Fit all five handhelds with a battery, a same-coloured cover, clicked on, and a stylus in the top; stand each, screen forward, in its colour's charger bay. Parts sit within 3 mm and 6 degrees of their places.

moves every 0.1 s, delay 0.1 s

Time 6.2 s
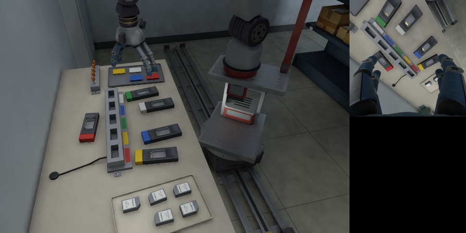C541 R463610448500600500591500458126t518426647i518574647m482574647r482426647e537504488

hold
hold
hold
hold
R502502493t500502500i500499500m500499500r500501500
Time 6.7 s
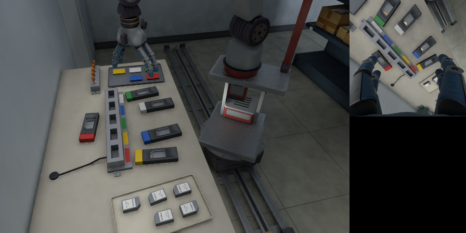C541 R463610448500600500591500458126t518426647i518574647m482574647r482426647e537504488

R504505483500501500500t500505500i500495500m500495500r500505500
R508510467500504500500t500508500i500492500m500492500r500508500
R511514454500507500500t500510500i500490500m500490500r500510500
R514517444500511500500t500510500i500490500m500490500r500510500
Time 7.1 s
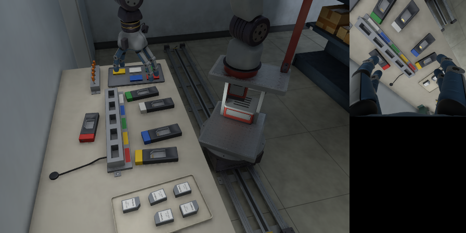C541 R465612441500600500590500456121t518431647i518568647m482568647r482431647e536505485

R515519441500513500500t500508500i500489500m500489500r500511500
R515519439500514500500t500506500i500489500m500489500r500511500
R515519439499515500500t500505500i500489500m500489500r500511500
R515519439499517500500t500505500i500489500m500489500r500511500
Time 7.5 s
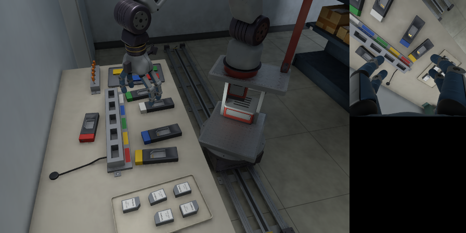C541 R471620417500600501581501441097t518443647i518555647m482555647r482445647e533511471

R515519439499517500500t500507500i500489500m500489500r500511500
R516519438500517500500t500508500i500489500m500489500r500511500
R515519439499518500500t500509500i500489500m500489500r500511500
R515519439499517500500t500508500i500490500m500490500r500510500
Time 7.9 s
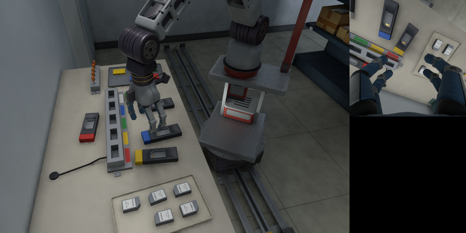C541 R478628391500600501564501423076t518451647i518542647m482542647r482458647e532521455

R515519439499516500500t500508500i500495500m500495500r500505500
R516519438500516500500t500508500i500496500m500496500r500504500
R515520440499515500500t500501500i500499500m500499500r500501500
R514521443499513500500t500511498i500481496m500481496r500519496
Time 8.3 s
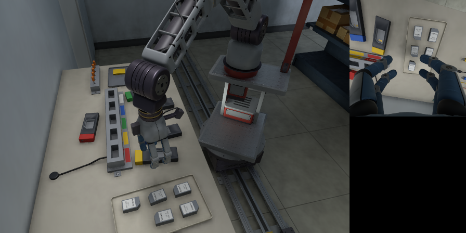C541 R486637362500600501541501409056t518462647i518533647m482533647r482466647e532541434

R512522449499510500500t500502500i500499500m500499500r500501500
R509520462499506500500t500504500
R506516476499504501500
R503511487i500504500m500504500r500496500
